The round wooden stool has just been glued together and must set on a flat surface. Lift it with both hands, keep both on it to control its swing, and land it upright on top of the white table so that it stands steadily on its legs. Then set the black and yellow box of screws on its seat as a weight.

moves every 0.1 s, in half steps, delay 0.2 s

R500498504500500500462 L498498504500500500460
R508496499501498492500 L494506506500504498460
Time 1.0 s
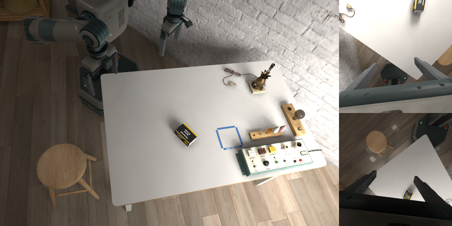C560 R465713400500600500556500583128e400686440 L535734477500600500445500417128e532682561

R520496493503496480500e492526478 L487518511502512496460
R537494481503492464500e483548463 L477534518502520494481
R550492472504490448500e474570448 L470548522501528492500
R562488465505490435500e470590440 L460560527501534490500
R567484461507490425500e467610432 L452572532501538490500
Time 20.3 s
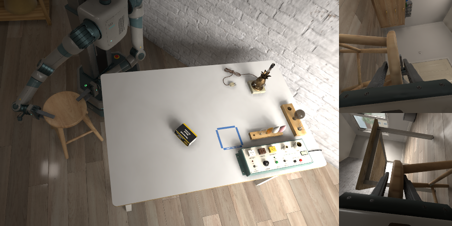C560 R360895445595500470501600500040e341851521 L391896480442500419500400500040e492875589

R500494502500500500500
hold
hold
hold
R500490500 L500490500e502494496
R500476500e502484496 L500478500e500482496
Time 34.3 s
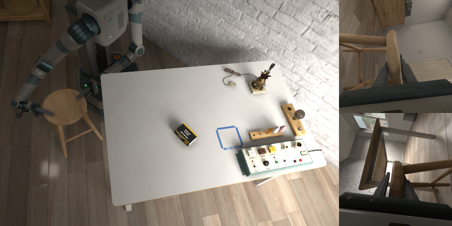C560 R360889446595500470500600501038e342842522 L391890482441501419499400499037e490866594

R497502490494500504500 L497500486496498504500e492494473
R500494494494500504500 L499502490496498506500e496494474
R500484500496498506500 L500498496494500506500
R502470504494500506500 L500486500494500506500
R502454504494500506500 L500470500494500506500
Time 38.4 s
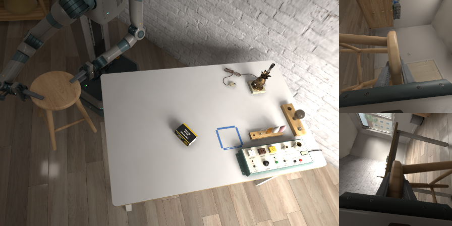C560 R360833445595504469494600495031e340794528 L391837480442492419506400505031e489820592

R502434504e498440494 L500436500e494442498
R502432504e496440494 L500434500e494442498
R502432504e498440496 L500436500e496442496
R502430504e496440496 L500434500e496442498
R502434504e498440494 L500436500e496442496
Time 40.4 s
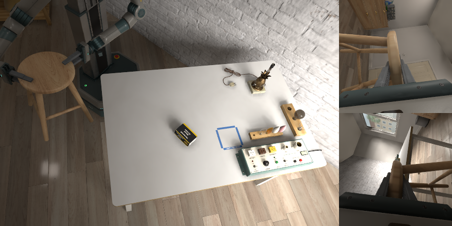C560 R359789445595504469494600494031e340748528 L391793480442492419506400505031e489775592

R504464504e501468486 L500466500e495464492
R504474504e499480490 L502476500e496478494
Re497490492 Le496490496
hold
L500490502
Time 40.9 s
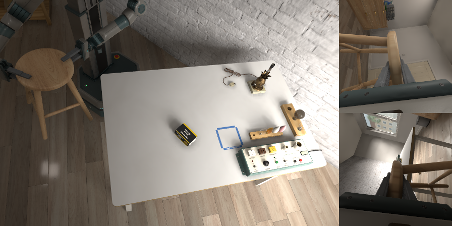C560 R359782445595504469494600495031e340740527 L391786480442492419506400505031e489766591

hold
hold
hold
R502460504500504500500 L506464494500506500500
R502430502500510500500 L513432487500510500500
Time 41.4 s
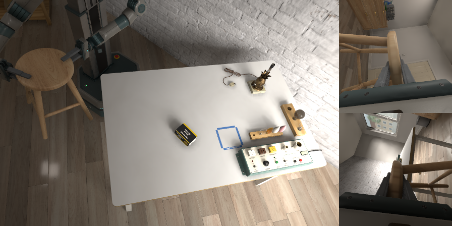C560 R359781445595504469494600495031e340740527 L391785480442492419506400505031e489766591

R502392502502516498500 L520394476500518498500
R506370502500520496500 L528370474500520496500
R508360501500522494500 L532356470500522494500
R510356499500522494500 L532352468500524494500
R512356499499522492500e505476574 L532350466500524494500
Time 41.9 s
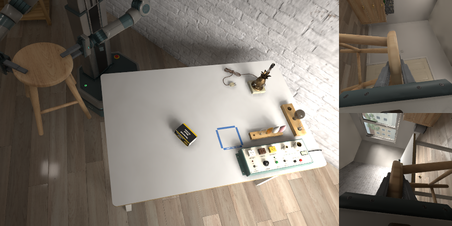C560 R359770444592505461493600497031e340737539 L393773477436494424507400503031e496764589

R514358499501520492500 L534350466499522492500
R518358499501518492500 L536348465499522492500
R522358498499518492500 L538350467499520492500
R526354496500516494500 L540348465500520494500
R530352496498514496500e500480534 L542350467498518496500
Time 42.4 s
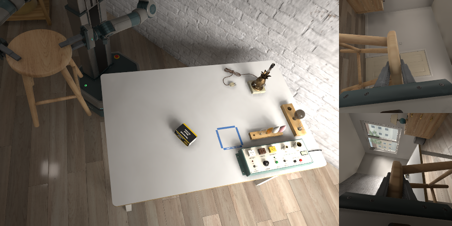C560 R361742443584502445498600500031e341731556 L401743469423499436502400499031e505759579

R537350491498512496500e501490518 L546350467496516498500
R545350491498510498500e506506502 L552352468496514498500
R557352486e495506482 L560354470
R571358481e487512459 L568360473496502498500
R588376470498490496500e473514430 L581378476496494498500
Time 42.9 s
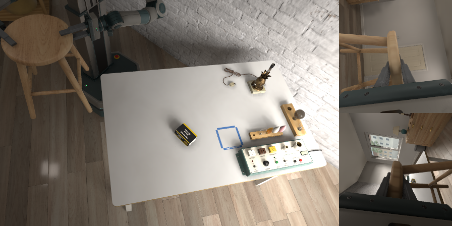C560 R368715440577502436499600501031e342727564 L410715462416500446501400498031e518745561

R606398462496480496500 L591400481496484498500
R623434455496468496500 L598434491496472498500
R637464452498460498500 L600466499496464498500
R645486453500456500500 L605488505498460500500
R647494459500456500500 L605498509498460500500
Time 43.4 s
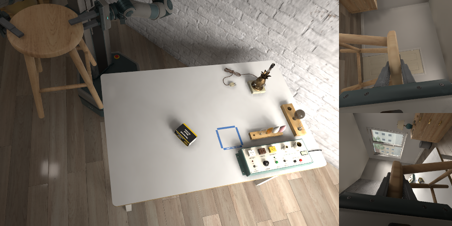C560 R387696433582500443500600500031e337728553 L427696457421500439500400500031e527736556

R650496467500460500500 L607498510500462500500
R652494471500462500500e493510348 L609498510500464500500
R653492475500464502500e499508348 L613494508500468500500
R653488477500466502500e507504343 L613492508500470500500
R653486481500470500500e513496347 L615488506498472500500
